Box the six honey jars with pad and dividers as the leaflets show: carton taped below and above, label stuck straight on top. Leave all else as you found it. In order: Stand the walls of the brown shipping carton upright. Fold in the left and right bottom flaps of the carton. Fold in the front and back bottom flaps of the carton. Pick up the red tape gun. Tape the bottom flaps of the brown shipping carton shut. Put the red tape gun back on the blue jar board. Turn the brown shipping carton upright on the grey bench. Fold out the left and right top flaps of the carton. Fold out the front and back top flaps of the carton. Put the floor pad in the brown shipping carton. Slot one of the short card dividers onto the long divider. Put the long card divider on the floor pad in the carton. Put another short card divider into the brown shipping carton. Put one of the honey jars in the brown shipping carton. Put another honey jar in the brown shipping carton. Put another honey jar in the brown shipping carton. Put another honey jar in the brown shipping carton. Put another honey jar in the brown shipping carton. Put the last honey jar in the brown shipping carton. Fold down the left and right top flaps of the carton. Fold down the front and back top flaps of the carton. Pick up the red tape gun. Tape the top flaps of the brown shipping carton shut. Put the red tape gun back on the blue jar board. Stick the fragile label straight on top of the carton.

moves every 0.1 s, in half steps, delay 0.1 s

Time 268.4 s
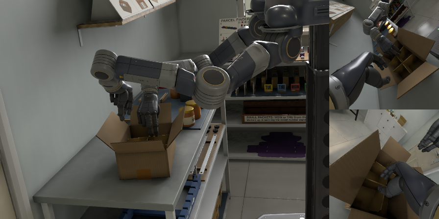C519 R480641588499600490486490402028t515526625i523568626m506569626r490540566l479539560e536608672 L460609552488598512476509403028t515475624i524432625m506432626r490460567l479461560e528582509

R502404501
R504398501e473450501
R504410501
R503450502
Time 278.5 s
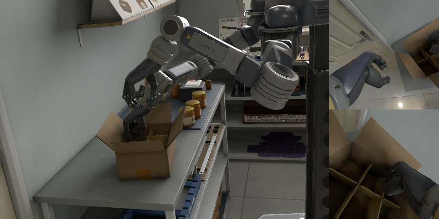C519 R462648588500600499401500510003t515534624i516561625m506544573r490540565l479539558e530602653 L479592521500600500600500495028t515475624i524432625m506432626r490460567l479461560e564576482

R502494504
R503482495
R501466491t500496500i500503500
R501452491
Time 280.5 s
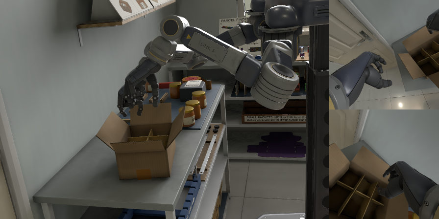C519 R461621585500600500401500510022t515521624i515573625m506544574r490540566l478539559e526589650 L479592521500600500600500495047t515492626i521410628m505452605r490460567l479461560e564576482

Lm501501488
Lm500500494
hold
R507492515
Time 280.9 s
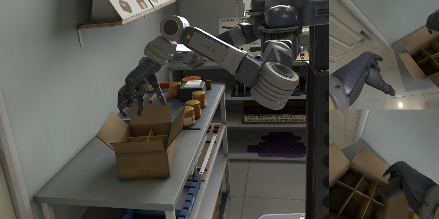C519 R461621585500600500401500510022t515521624i515573625m506544574r490540566l478539559e526589650 L479592521500600500600500495072t515512623i515394624m506457577r490460567l479461560e564576482

R520480555500498500500e499506555
R533470593500494500500e503514592
R539466609500494500500e511518597
R539466609500494500500e517516592
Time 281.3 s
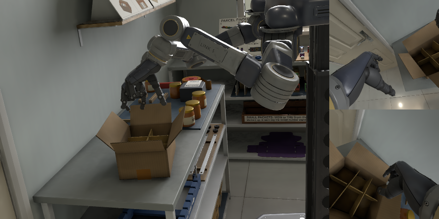C519 R465617596500600500400500508022t515521624i515573625m506544574r490540566l478539559e526591661 L479592521500600500600500495072t515512623i515394624m506457575r490460567l479461560e564576482

R539466606e522512588
R540468605501496498500
R540466605501494498500
R539466606501494498500 L506498516500502500500i500501500
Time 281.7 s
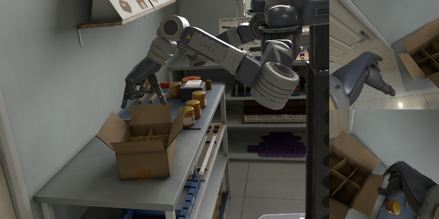C519 R473610619499600499400499505022t515521624i515573625m506544574r490540566l478539559e531595681 L479592521500600500600500495072t515512623i515394624m506457575r490460567l479461560e564576482

R538466608501494498500e541504574 L517498560500506500500
R538466608501494498500e545500572 L524498599500512500500t500499500i500501500
R539466609501494498500e549502567 L527498613498518499500
R539468606e550504561 L529498614500522500500t500498501i500501501
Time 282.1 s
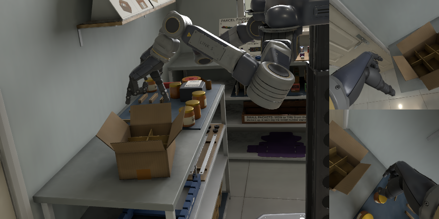C519 R482602642499600500400499500022t515521624i515573625m506544574r490540566l478539559e541596698 L481592533500600501599500490071t515512623i515395624m506457575r490460567l479461560e560576483

R537466605500496500500e554502556 L528498611500526500500
R538464604500494500500e560488561 L529498610500526500500t500498501i500502501
R538466604501494498500e571470573 L528500611500526500500
R534472591501496498500e563472557 L528500611502526501500t500498501i500502501
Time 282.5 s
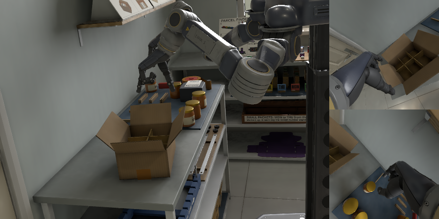C519 R490595666499600500400499496022t515521624i515573625m506544574r490540566l478539559e554596712 L487592558500600500596499472069t515510624i515396624m506457575r490460567l479461560e549573488

R520484552 L528498611502526501500
L526498610500524500500i500502500e434478554
L526500607501524498500t500493502i500507502m501500499r500500498l500500499e435478562
L526500607503524499500t500499500i500502500r500500499l500501500e439484568
